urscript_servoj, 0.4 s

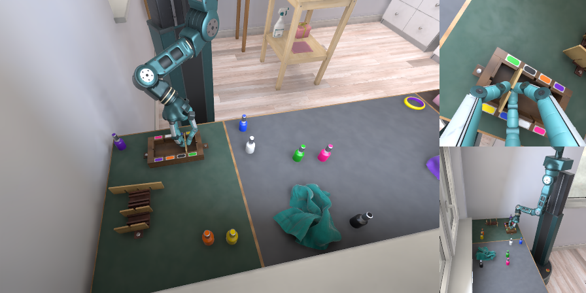R joints 79 -2 84 42 -104 31, 253 -251 45, 38 -17 -91, -45 -90 -2, 3, tips 0 -13 153, 7 4 152, -7 4 151. Torso joints 809. Base. Camera 689 -418 622, -47 36 -80, 61 79 -1
servoj([1.3767, -0.0268, 1.4683, 0.7380, -1.8103, 0.5453])
rq_move(250)
set_thumb([0.000, -0.013, 0.153])
set_index([0.007, 0.004, 0.152])
set_middle([-0.007, 0.004, 0.151])
set_torso([0.809])
set_base([0.000, 0.000, 0.0000])

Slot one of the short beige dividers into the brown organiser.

servoj([1.3738, -0.0292, 1.4793, 0.7389, -1.8159, 0.5537])
rq_move(244)
set_thumb([0.000, -0.015, 0.152])
set_index([0.008, 0.005, 0.151])
set_middle([-0.008, 0.005, 0.150])
set_base([0.000, 0.000, 0.0002])
